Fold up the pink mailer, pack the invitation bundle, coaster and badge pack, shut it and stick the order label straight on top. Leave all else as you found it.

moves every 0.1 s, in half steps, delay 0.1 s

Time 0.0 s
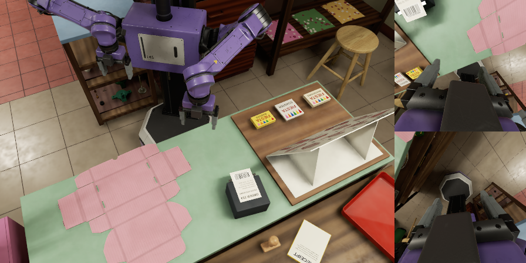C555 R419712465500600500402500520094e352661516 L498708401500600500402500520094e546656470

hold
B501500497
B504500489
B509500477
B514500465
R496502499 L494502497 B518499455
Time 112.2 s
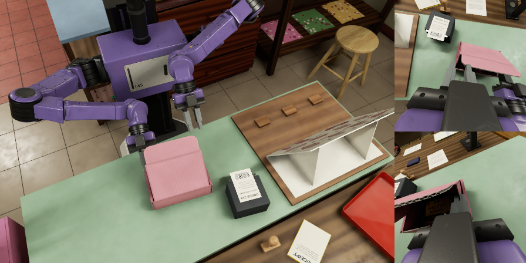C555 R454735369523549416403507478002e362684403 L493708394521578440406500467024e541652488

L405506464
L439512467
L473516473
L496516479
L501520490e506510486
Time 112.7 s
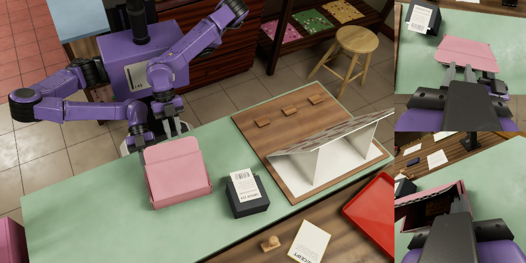C555 R454735369523549416403507478002e362684403 L478710388519582446405500468024e527650476

L500524503
L496532513496500499500
L494540517492500497500
L496544516487500496500
L497546511487500496500
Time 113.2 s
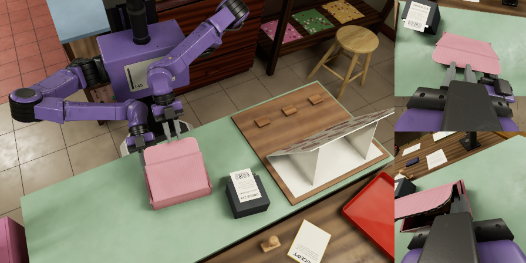C555 R454735369522549416403507478002e362684403 L478715389519580443405500468023e527651475

L499538507490500496500
R503496503499500499510 L500526503
hold
hold
R489490514506496503500
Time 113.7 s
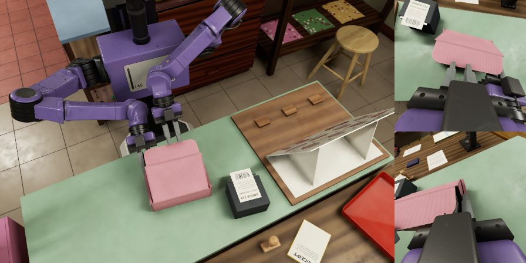C555 R454735369522549415403507479012e363684403 L477720390520576439405500468024e525649476

R470476532513488507500
R447466527527478516500
R432468497541468524488
R445470456554458529500
R474466425559452532500e467516515
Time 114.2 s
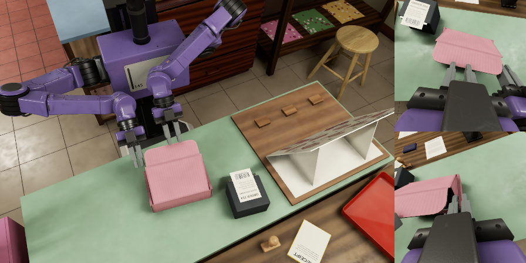C555 R446730372526564428405502467000e350684409 L477721390521576439405500468024e525649476

R502462408562450532500e528494483
R519458403562450532500e578480460
R544470417544438530500e599484450
R575492437518422524500e606500448
R602514453496406518500e605518450
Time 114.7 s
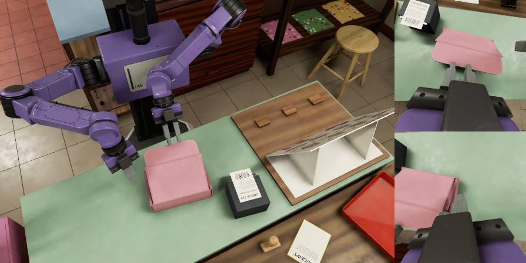C555 R447723354528591470424502435000e355684406 L477721390520576439405500468024e525649476

R616526461483398514500e608532453
R622530464479394513500e612538460
R622532464477394511500e622542467
R618544474477396511500e622550475
R609560488477396511500
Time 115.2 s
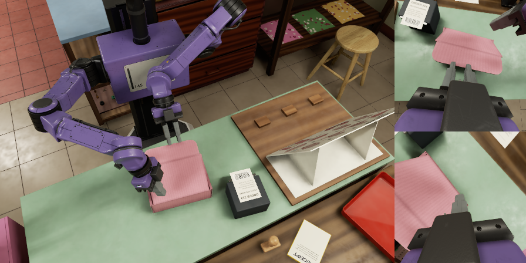C555 R471728345535592484486488402000e378689397 L477721390520576439405500468024e525649476

R600580505482418510500
R589590516489450506500
R573584520493478501500
R552564516
R531538512
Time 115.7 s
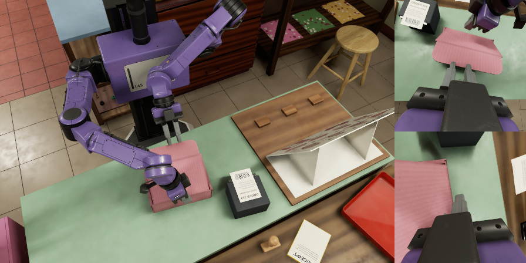C555 R490743346536593492531480407000e398698395 L477721390520576439405500468024e525649476

hold
R504508501
hold
hold
hold
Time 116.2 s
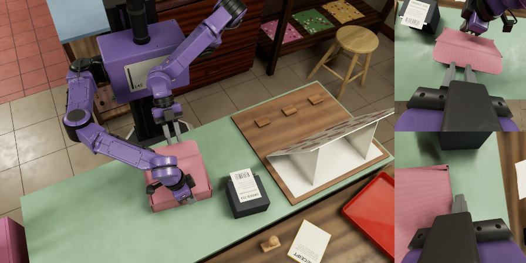C555 R493747347536593491531479407000e401700395 L477721390520576439405500468024e525649476

R489498500493506499500e476500496 L501502499487506496500e504498507
R482498501486512497500e455496494 L501504499476512493500
R482496501479512496500 L501516499472512491500
R490496501477506494500 L499528499476508493500
R496496501480502494500 L500544494490502496500
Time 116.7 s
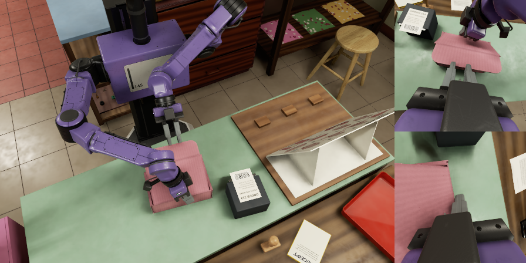C555 R490746348537591481525471408000e395700394 L478722390519568429404500473024e525649477

R500498500486500494500 L503552489500500500500
R500498500487500496500 L507558476510500501500e500524460
R501500501490498496500 L510558468514500503500e507532453
R501500504489498497500 L513552462e507532453
R501502504489500497500 L513544462
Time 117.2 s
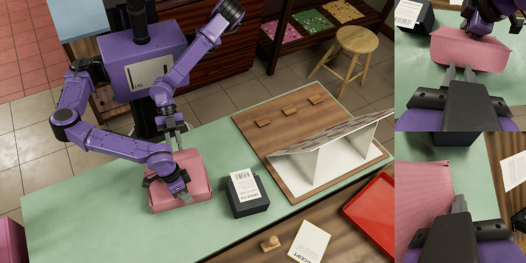C555 R490745347539587472524460411000e391699394 L478732388519570431403500474024e523651473

R500502503486500494500 L512538463
R500502503483500494500 L510532468
R501502501475500491500 L507524476
R500500500468502490500 L504516484
R500500500459500487500e466504500 L500514497
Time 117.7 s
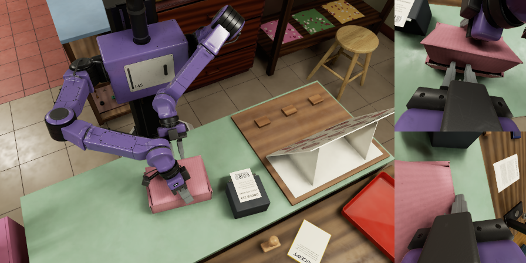C555 R490745347542582461523449417000e388698394 L480739382519571432403500474024e523655466

R500498500456500487500 L503510509
R500498503458500488500 L515502535
R500500503460500488500 L535490564
R501498501463500488500 L560474584e565474580
R501498501465500490500 L579464588e583480598
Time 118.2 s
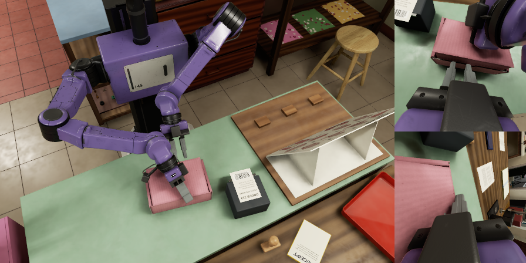C555 R490744347548564439517426436000e382698394 L483740388519570431403500474024e524654468

R501498501466498491500 L580460570501502493500e577490592
R501498501469500491500 L572464544500506483500
R500500500476500493500 L566466522500516460500
R499498499489502497500 L564470505500526438500e513496527
R494482500517502506500 L564476493501534424500e510504504
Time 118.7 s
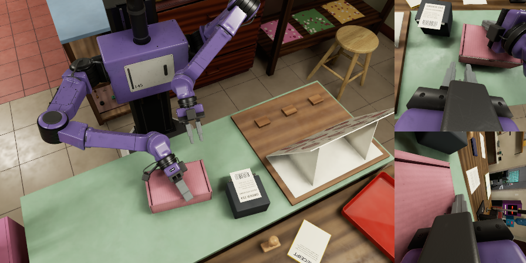C555 R490743347552547428513413453000e380701394 L498733399523567430403512480024e537651485

R491462503544504516500e507452507 L562482483499536417500e506506492
R487444510564504519500e513438510 L561488474498536415500e494502483
R483442523572504522500e520444511 L560492466498536415500e486500477
R476444532576502523500e527454510 L557494461498536415500e483502474
R471450537578502525500e534464509 L555498459498536415500e486504472
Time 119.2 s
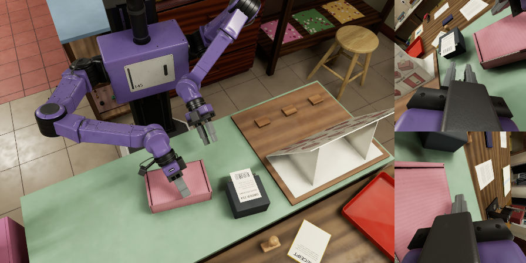C555 R487735349543573447519435426000e381693395 L511729395538547421424565502024e538652484

R467454541578502525500e541474507 L554498458498538415500
R467458541573502523500 L554498458498538415500
R471466534561502519500 L555498459499536417500
R481476524544500513500 L553498462498534424500
R490488513 L543498469499524445500
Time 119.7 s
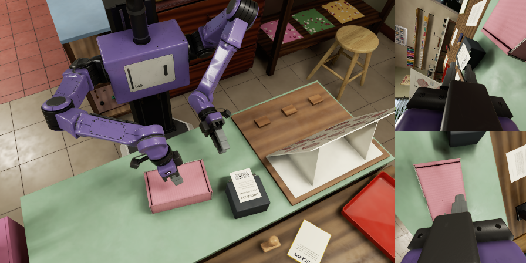C555 R481726356530595490524482405000e389687397 L522729386537522410477596515024e536653479

L528498478
hold
L506500497
hold
hold
L500500500
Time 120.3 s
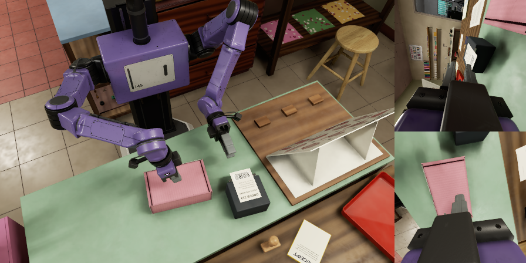C555 R480725357528596496525489404000e392687397 L527729382533515407497599515024e535654477

hold
L503516497
L510546493
L520568480
L530574465500498500500
L536556454
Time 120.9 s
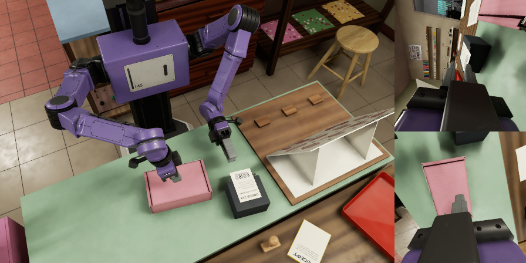C555 R480725357528596496525489404000e392687397 L529736380533515407496599515024e537657473

L537534447
L530512456
L519502473
hold
hold
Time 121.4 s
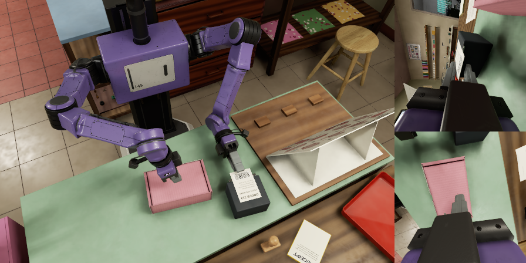C555 R480725357528596496525489404000e392687397 L535742371534515407496599515024e538664465

L500500500500500500476
hold
hold
hold
hold
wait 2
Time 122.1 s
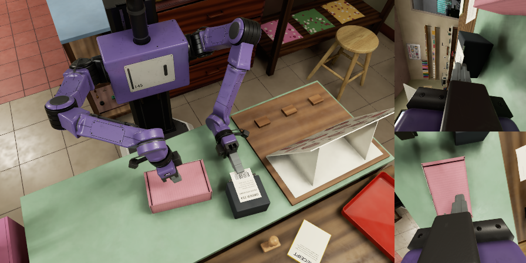C555 R480725357528596496525489404000e392687397 L535741371534515407497599514001e538664465

hold
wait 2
L500492503
L497472506
L490436513
L476410518
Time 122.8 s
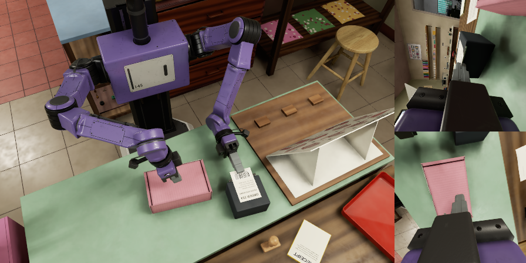C555 R481725357528596496525489404000e392687397 L535740371534515407496599514000e538663466

L443418517
L411448509e445460512
L384482502500502500500e432478480
L374498498e428490464
L368508498500502500500
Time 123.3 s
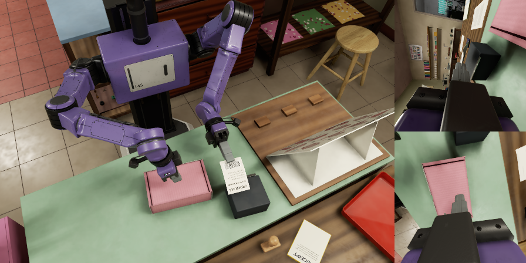C555 R481725357528596496525489404000e392687397 L523727374533515407496599515000e530654472

L368510498
L368510498500502500500
L368512498
L368512498
L373510499501502501500
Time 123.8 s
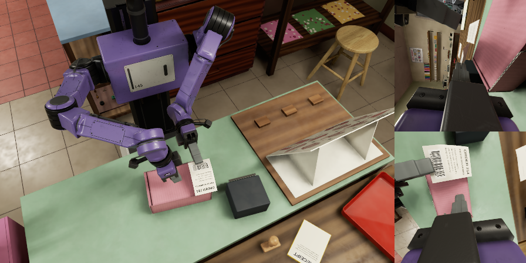C555 R480725357528596496525489404000e392687397 L496728374533515407497599515000e513655463

L398508499e442518476
L429506500
R500500500 L462504498500502500500
L483502500
hold
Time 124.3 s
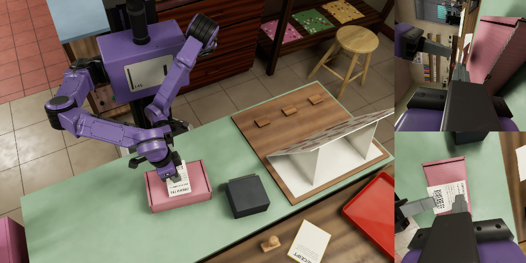C555 R480725357528596496525489404000e392687397 L476730374532516407496599515000e501658459

hold
hold
hold
R501522496497502508500 L501510499
R500544492494504514500 L501520496
R502562487491504520500 L500530497500498500500e496522479
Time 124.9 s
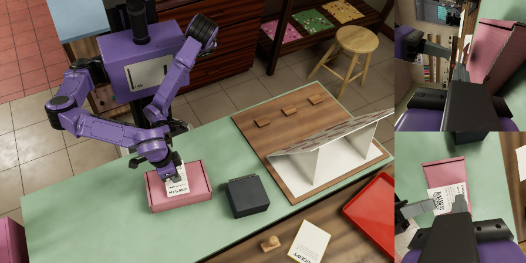C555 R480726357527596496525489404000e392687397 L476730374531516406496599515000e501658459

R500566483491504523500 L501534501e503526475
R500566486491504523500 L499534507e510528473
R500564486490506521500 L499530510e511526477
R500554492493504516500 L499520507e509518483
R500540494
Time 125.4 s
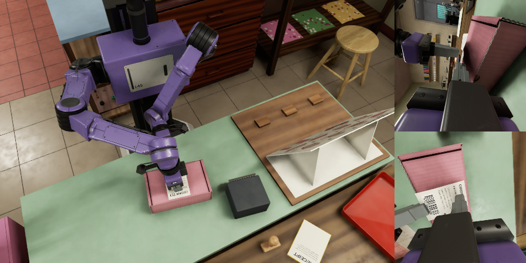C555 R480739354512599490523487404000e399689397 L476737374532516407496599515000e502663454

R499524499
L499500501500500500513
L499500501
R500506500
R500506500500500500500
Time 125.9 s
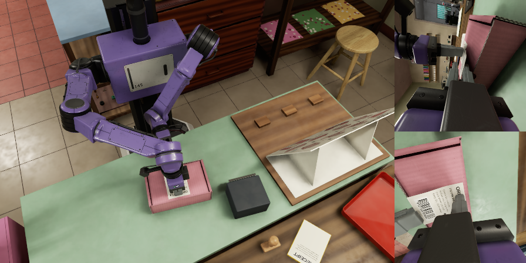C555 R480743353508599488523486404000e401690397 L475738375532516407496599515013e502664453

L499500501
L494498517
L493494535
L500490554
R500502503 L514484559
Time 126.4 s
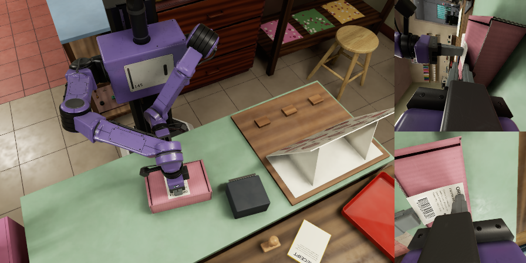C555 R480743353508599488523486404000e401690397 L475738377532516407496599515013e502663454

R496484513504500501500 L541478550e534468534
R493468530510500501500 L568470534e556466540
R484468566518500504500e479482501 L589464522e575466547
R477484596525498506534e466484500 L596462520
R478516586e468498496 L599462520
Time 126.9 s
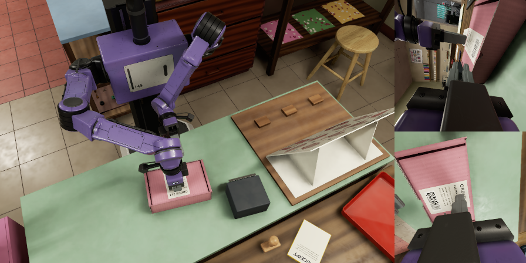C555 R479740358507599492523491403000e399688398 L484733386532516406496599515013e509656461

R484540555e476510493 L593462518
R493540524506500503500 L575470513
L554480509
L528490506
R500508503
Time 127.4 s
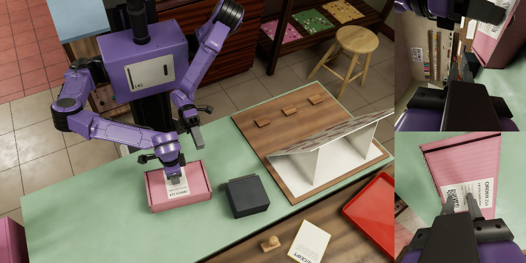C555 R477744369505600500524499403034e395689397 L501726389532516407496599515013e523651472

hold
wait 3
L501500499
L503500497
hold
hold
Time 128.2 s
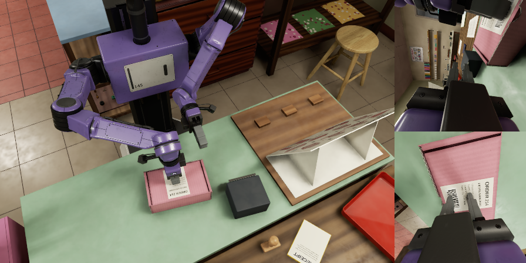C555 R477744369505600500524499403034e395688397 L503726390532516407496599515013e524651473

hold
R497468503 L510488496500500500540
R490428501503500500540 L520476492500500500540
R472394497501500499540e480456514 L527466490500500500540
R449390494501500499540e460456514 L528462492500500500540
R424404488501500499527e441464511 L530462490500500500532
